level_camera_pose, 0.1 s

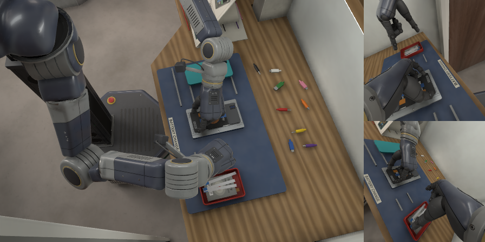R 51 802 206, 0 100 0, 73 0 68, 71, tips 15 -12 123, 15 104 124, 7 44 74, -10 41 65, -21 39 60. L 16 879 353, -31 95 -8, -21 1 98, 34, tips 17 -12 124, 16 -78 125, 6 -45 63, -10 -43 56, -22 -42 51. Base. Camera 920, -3 93 37, 100 4 0
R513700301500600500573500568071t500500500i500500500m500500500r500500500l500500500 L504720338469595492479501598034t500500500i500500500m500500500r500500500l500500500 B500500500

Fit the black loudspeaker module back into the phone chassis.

R513701301500600500573500568053t500515501i500487501 L504722339470595494479500598019t498495500i500501500m500500506r500502504l501503503
